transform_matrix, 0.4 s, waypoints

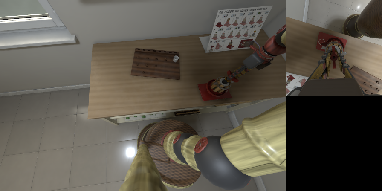R 471 -225 228, 0 0 -100, -62 78 -1, 24. Base. Camera 28 203 779, 35 8 -93, 23 -97 0
matrix: -0.782 -0.623 0.005 0.471 -0.623 0.782 -0.003 -0.225 -0.002 -0.005 -1.000 0.228; gripper: 0.024
base: 0.000 0.000 0.000

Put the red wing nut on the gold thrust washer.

matrix: -0.905 -0.425 0.002 0.472 -0.425 0.905 -0.004 -0.226 0.000 -0.004 -1.000 0.224; gripper: 0.015
